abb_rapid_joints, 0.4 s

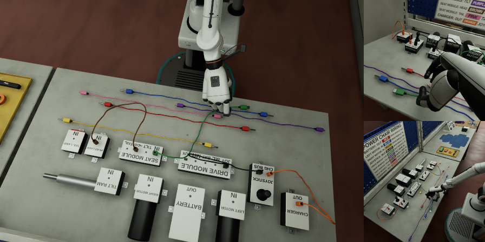R joints -9 0 143 -61 -19 90, 509 181 917, 2 42 -91, 100 3 3, 14, tips 24 41 154, 25 92 156, 9 61 105, -14 57 94, -30 55 85. Torso joints 505. Base. Camera 968 47 1790, -37 -6 -93, -18 98 1
MoveAbsJ [-8.8,0.5,143.3,-60.6,-19.2,90.3], vmax, fine, tool0;
g_MoveTo 14.5;
Set_thumb [24.3,41.1,154.3];
Set_index [24.8,92.3,156.2];
Set_middle [8.6,61.4,104.9];
Set_ring [-13.9,57.2,93.7];
Set_little [-30.1,55.2,84.6];
Set_torso [504.9];
Set_base [0.0,0.0,0.0];

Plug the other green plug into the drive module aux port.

MoveAbsJ [-8.6,2.3,142.5,-69.0,-24.1,96.1], vmax, fine, tool0;
Set_thumb [25.0,41.2,154.3];
Set_index [24.7,92.1,156.2];
Set_middle [8.6,61.5,105.1];
Set_ring [-14.0,57.3,93.6];
Set_little [-30.4,55.2,85.1];
Set_base [0.0,0.2,0.0];
